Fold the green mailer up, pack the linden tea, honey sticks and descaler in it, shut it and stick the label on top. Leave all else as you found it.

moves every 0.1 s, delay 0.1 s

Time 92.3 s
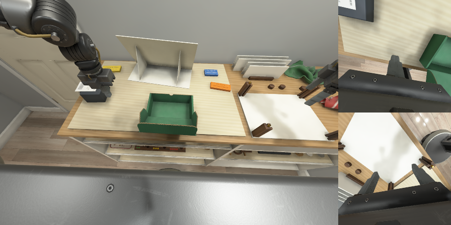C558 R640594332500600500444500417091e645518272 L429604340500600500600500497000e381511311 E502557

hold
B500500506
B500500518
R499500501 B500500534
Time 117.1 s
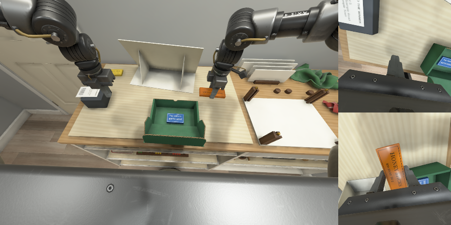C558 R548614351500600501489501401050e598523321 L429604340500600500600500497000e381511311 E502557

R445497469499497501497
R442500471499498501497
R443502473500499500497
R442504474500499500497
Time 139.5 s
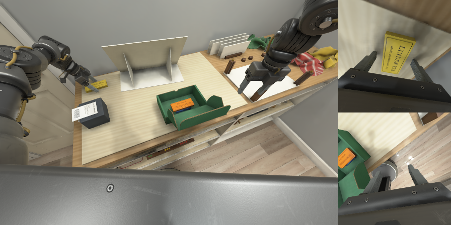C558 R581594336500600500600500497073e625510296 L379640391528595513456500590094e387556324 E502557

L500500500500501500497
hold
L500500500500500500497
hold
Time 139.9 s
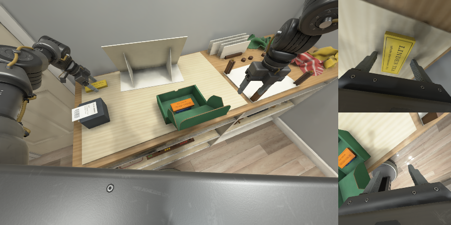C558 R581594336500600500600500497073e625510296 L379640391528595513457500590088e387556324 E502557

L500500499500500500497
hold
L500499500500500500497
hold
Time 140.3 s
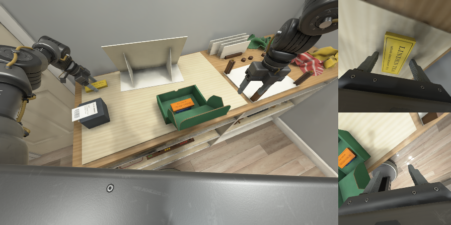C558 R581594336500600500600500497073e625510297 L379640391528595513457500590082e387556324 E502557

L500500500500500500497
hold
L500500500500500500497
hold
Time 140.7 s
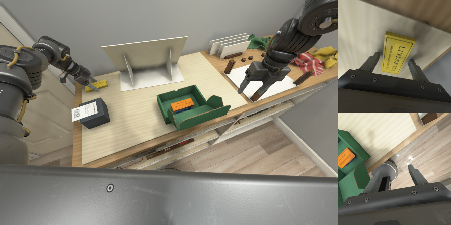C558 R581594336500600500600500497073e625510296 L379640391528595513457500590076e387556324 E502557

L500500500500500500497
hold
L500500499500500500497
hold
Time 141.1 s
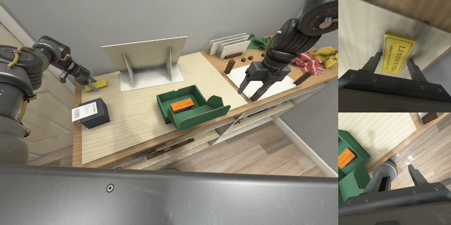C558 R581594336500600500600500497073e625510296 L379640391528595513457500590070e387556324 E502557

L500499500500500500497
hold
L500500500500500500497
hold
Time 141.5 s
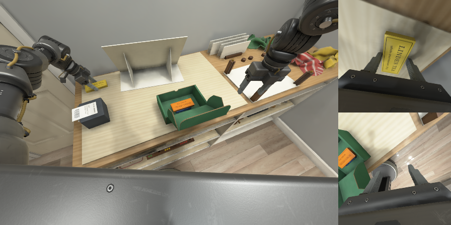C558 R581594336500600500600500497073e625510296 L379640391528595513457500590064e387556324 E502557

L500500500500500500497
hold
L500500500500500500497
hold
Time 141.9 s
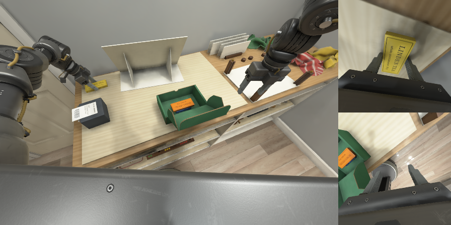C558 R581594336500600500600500497073e625510297 L379640391528595513457500590058e387556324 E502557

L500500499500500500497
hold
L500500500500500500497
L500500500500500500497
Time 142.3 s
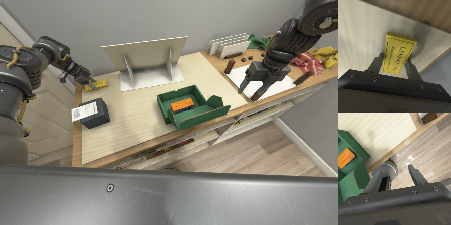C558 R581594336500600500600500497073e625510297 L379640391528595513457500590057e387556324 E502557

L500500500500500500497
L500500500500500500497
L500500500501500500497
L500500500501500500497
L500500500500500500497
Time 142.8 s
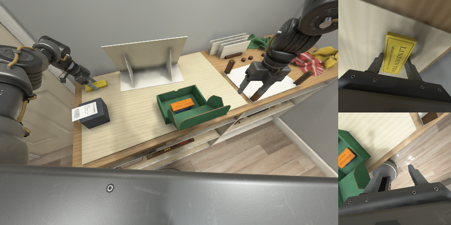C558 R581594336500600500600500497073e625510296 L379640391528595513457500590057e387556324 E502557

L500500500500500500497
L500496500500500500497
L500480500500500500497
L502463498500500500497
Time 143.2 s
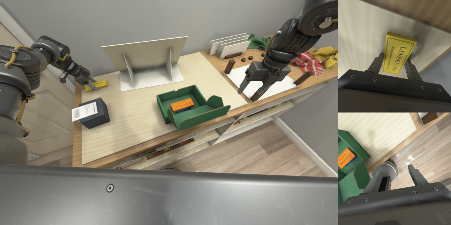C558 R581594336500600500600500497073e625510296 L379640391528595513457500590057e386555323 E502557

L515457489500500500497
L531462479500501500497
L544470470500502500497e462471469
L551476465500503500497e469479472
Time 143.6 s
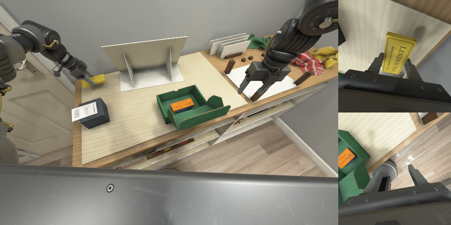C558 R581594336500600500600500497073e625510297 L387624386528595514458499591057e373540314 E502557

L555478463499503499497
L556475464499502499497
L555472467499502499497
L555470468499502500497
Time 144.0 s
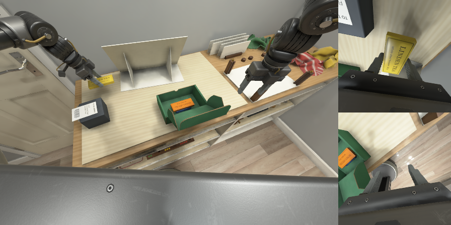C558 R581594336500600500600500497073e625509296 L406615374528595513460499592057e367536308 E502557

L557472471499502500497
L559477474499502499497e514486510
L564487479499502499497e523488518
L567496483499503499497e531491524
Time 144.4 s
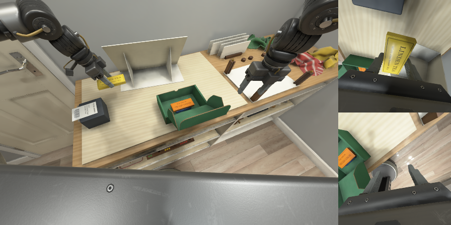C558 R581594336500600500600500497073e625510297 L428604362528595512462499593057e369531308 E502557

L568505487
L569509489500502499500
L569511489500502500500
L568511489500503500500
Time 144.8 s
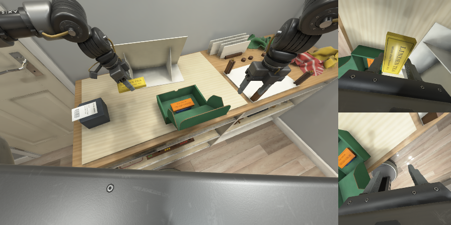C558 R581594336500600500600500497073e625509296 L456605356529595511465500594057e383529319 E502557

L568510489e554502525
L567510490500502499497e557502521
L566510490500503499497
L566511490
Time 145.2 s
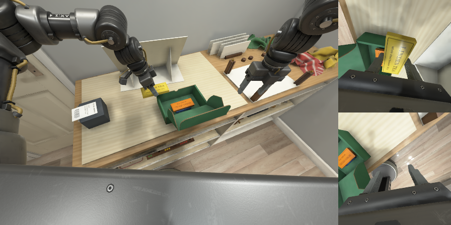C558 R581594336500600500600500497073e625509296 L483609352529595510468500595057e405530330 E502557

L567510490500502500500
L563509490500502500500
L540505493
L516502497
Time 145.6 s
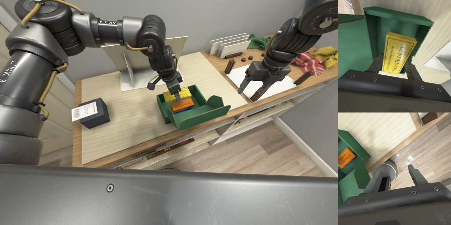C558 R581594336500600500600500497073e625509296 L513614348529595508472500596057e434535335 E502557

Le499498500
hold
hold
hold
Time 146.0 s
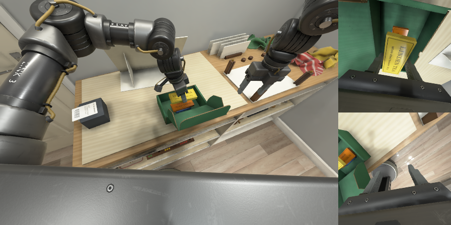C558 R581594336500600500600500497073e625510297 L514614348530595509472500596057e435535335 E502557

hold
hold
L499499499
hold
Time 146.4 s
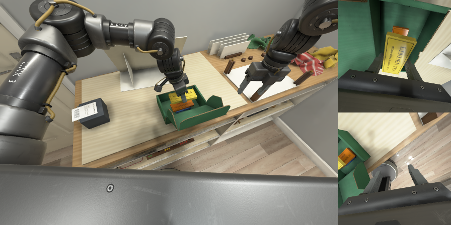C558 R581595336500600500600500497073e625510297 L514614348529595509472500596057e434535335 E502557

hold
hold
L500515502
L499530504
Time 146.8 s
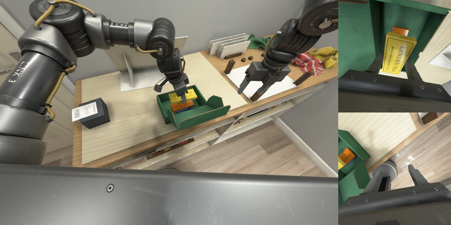C558 R581594336500600500600500497073e625510297 L514614348529595509472500596057e435534335 E502557

L499539504
L499535502
L500526500e501516501
L500517499501500500523e500509501
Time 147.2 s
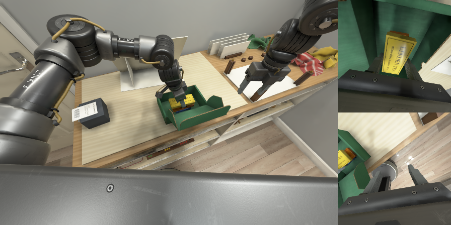C558 R581594336500600500600500497073e625510296 L514627349529595508472500596057e436544335 E502557

L500507500
hold
L499501500
hold
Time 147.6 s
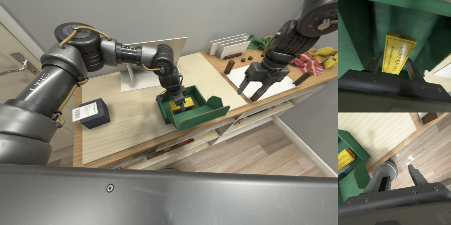C558 R581595336500600500600500497073e625510297 L514633349529595509472500596072e436547336 E502557

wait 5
L499500500
hold
hold
hold
R485494492499513499526e488487501 L500476500
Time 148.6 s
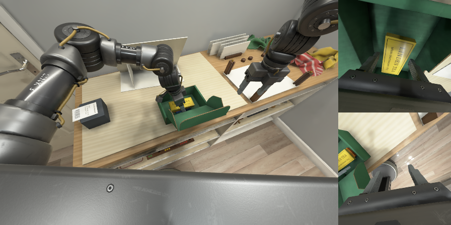C558 R581595336500600500600500497073e625510297 L514633349529595509472500596080e436547336 E502557

R470488484499526498500e479480504 L497454500500500500490
R460483479499533498500e475479507 L482450497500499499500
R460483479499533498500e477484509 L464466493500498498500
R460484480498534498500e475485510 L450481491501497497500
